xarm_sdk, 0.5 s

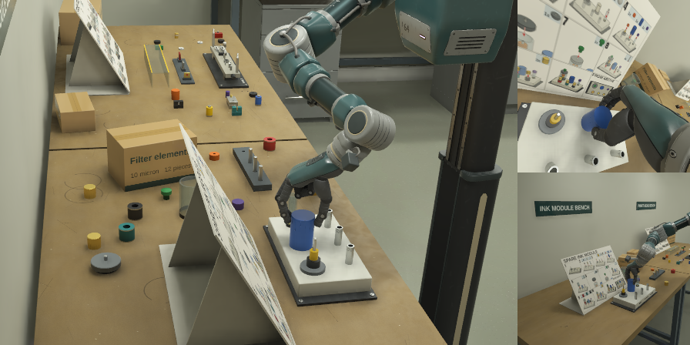R 399 207 99, 0 0 -100, 85 -52 0, 42, tips 17 19 125, 24 76 125, 6 76 126, -10 43 56, -22 42 51. Base. Camera 891 1407 803, -28 -86 -43, -95 29 5
arm.set_servo_cartesian([398.7, 207.0, 98.6, 179.9, 0.2, 58.6])
arm.set_gripper_position(369)
arm.move_thumb(17.0, 19.1, 124.6)
arm.move_index(23.7, 76.2, 125.3)
arm.move_middle(6.2, 75.5, 125.5)
arm.move_ring(-9.9, 42.6, 55.8)
arm.move_little(-21.9, 41.8, 51.0)
base.move(0.0, 0.0, 0.0)

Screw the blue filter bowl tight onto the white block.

arm.set_servo_cartesian([399.2, 204.6, 99.1, 180.1, 0.4, 124.8])
arm.set_gripper_position(439)
arm.move_thumb(16.9, 14.8, 124.5)
arm.move_index(23.6, 79.6, 125.3)
arm.move_middle(6.2, 78.7, 125.6)
arm.move_ring(-10.0, 42.5, 55.9)
arm.move_little(-21.2, 40.9, 51.3)
